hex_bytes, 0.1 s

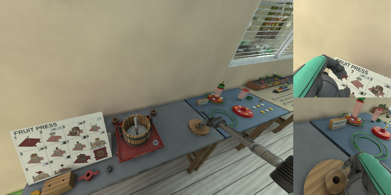R 437 629 510, -23 94 25, 74 0 68, 46, tips 15 4 125, 15 87 125, 7 43 74, -10 40 66, -21 39 60. L -540 326 159, 45 65 61, 81 -1 -59, 28, tips 15 -25 124, 24 -68 126, 6 -68 125, -10 -40 66, -22 -39 59. Base. Camera 676, 0 58 81, 100 0 0

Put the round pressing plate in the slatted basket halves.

8007FD80F8008008009648008008008007EF800800800800800800800800800800800800800800800800B50800800800800800800800800800800800800800800800800800800
